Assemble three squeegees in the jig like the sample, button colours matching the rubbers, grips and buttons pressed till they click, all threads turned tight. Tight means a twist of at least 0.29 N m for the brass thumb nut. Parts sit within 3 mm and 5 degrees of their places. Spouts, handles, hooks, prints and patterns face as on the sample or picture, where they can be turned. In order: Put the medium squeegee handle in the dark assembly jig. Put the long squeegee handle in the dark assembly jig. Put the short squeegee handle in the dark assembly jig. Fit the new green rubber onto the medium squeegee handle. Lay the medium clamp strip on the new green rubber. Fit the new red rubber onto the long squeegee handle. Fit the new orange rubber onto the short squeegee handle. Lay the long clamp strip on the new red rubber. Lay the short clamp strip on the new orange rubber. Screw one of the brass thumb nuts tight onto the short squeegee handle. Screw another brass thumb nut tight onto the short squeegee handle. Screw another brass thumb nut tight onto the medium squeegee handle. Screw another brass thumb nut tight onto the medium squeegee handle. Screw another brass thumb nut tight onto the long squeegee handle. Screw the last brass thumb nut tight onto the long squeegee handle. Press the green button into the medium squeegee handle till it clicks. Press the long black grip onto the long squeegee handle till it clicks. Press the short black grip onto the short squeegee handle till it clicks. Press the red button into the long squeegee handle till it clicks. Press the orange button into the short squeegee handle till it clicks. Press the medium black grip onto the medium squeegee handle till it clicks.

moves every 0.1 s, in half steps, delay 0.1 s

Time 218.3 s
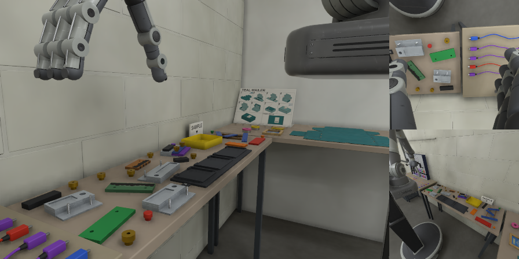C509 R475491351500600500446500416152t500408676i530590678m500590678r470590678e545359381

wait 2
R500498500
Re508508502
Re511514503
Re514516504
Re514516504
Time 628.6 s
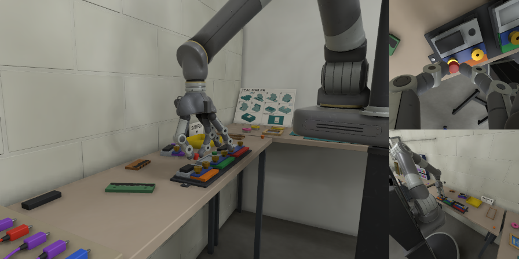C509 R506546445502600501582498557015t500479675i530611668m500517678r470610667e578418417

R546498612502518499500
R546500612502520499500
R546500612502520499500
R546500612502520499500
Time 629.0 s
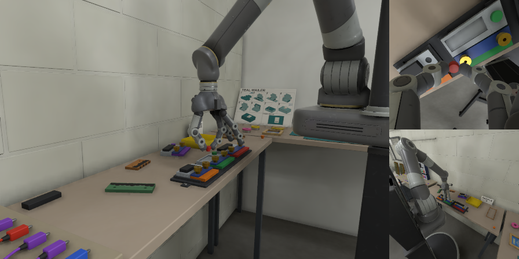C509 R516546470502600501590498544015t500479675i530611668m500517678r470610667e577412427

R546500612502520499500
R546498612502520499500
R544498613502520499500
R546500612502520499500
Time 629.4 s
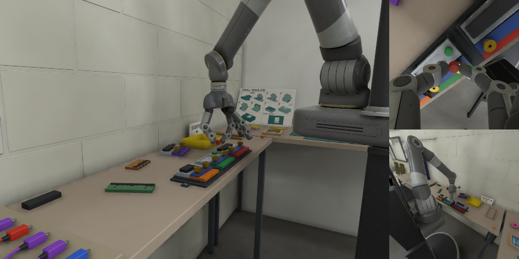C509 R525546491502600501595497532015t500479675i530611668m500517678r470610667e573410438

R546500612502520499500
R546500612500520500500
R544502609500518500500
R540508602502518499500
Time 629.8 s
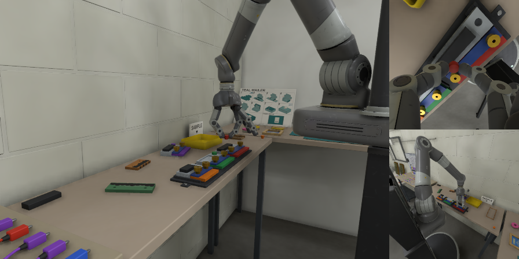C509 R537546519503600500599497515015t500479675i530611668m500517678r470610667e567410451

R531518579502514499500
R522526554502510499500
R513528527
R505526509
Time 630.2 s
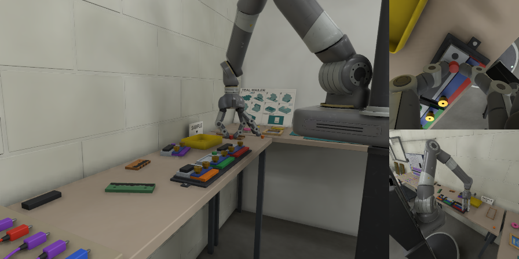C509 R543550535503600499600497505015t500479675i530611668m500517678r470610667e559415464

R500516500
hold
hold
hold
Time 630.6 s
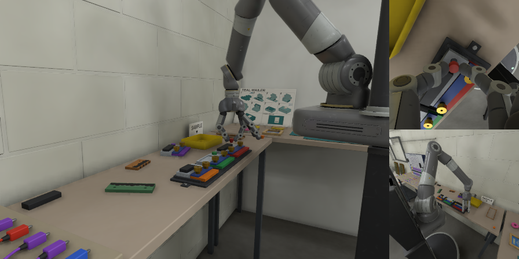C509 R543553535503600500600497505015t500479675i530611668m500517678r470610667e557417465

hold
R502504499
R502510499
R500510500
R500508500
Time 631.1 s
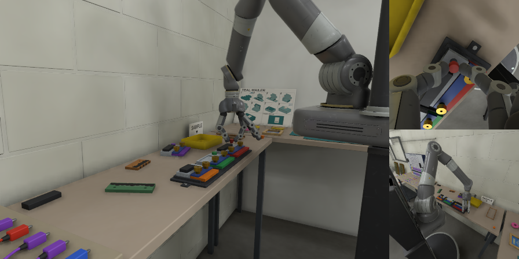C509 R544554535503600500600497505015t500479675i530611668m500517678r470610667e557417466

R500506500
R500506500
R501504502
R501502502
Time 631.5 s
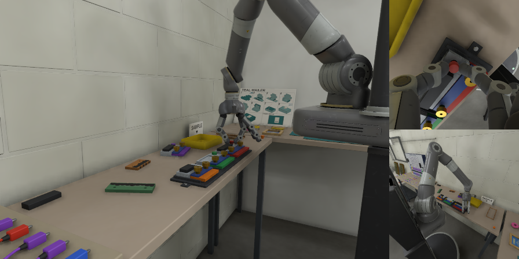C509 R544556535503600500600497505015t500479675i530611668m500517678r470610667e556418466

hold
hold
R502498503
R501498506
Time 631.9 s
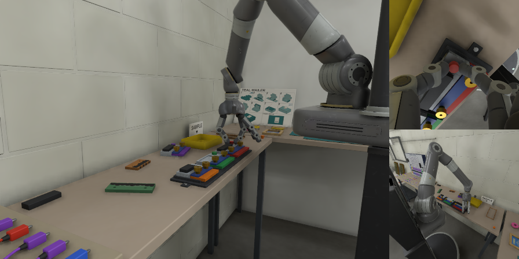C509 R544556535503600500600497505015t500479675i530611668m500517678r470610667e555418466

R501498506
R501500502
hold
R500502500
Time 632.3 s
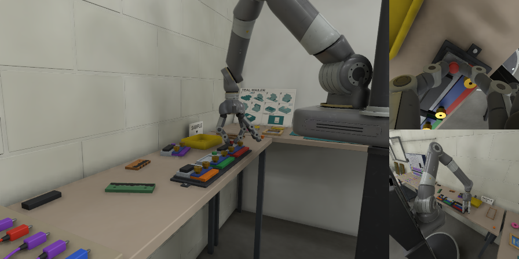C509 R544556536503600500600497505015t500479675i530611668m500517678r470610667e555418467

R501502502
hold
hold
hold
